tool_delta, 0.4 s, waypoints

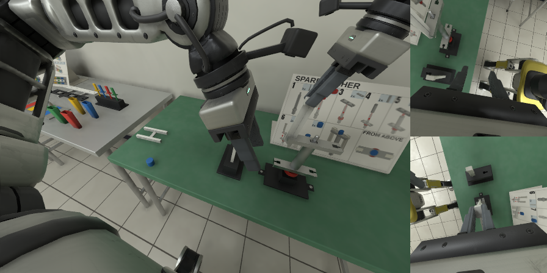R 238 143 279, -25 96 9, 37 1 93, 15. L 86 181 157, 47 86 -19, -37 0 -93, 48. Base. Head 24 43. Camera 455, 0 68 73, 100 0 0

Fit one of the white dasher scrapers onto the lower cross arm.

R484500557500500500485 L500500500 B500500500 E499500
